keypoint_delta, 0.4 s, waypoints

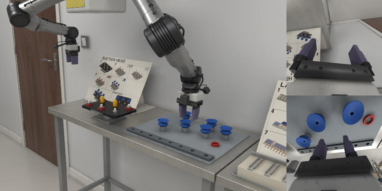R 195 388 1124, 0 100 0, 74 0 -67, 48. L -437 257 1745, 0 100 0, -50 0 86, 94. Base. Camera 489, 0 26 97, 100 -1 0

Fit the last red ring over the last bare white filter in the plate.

R591518428501500499500500499 L500500500 B500500500
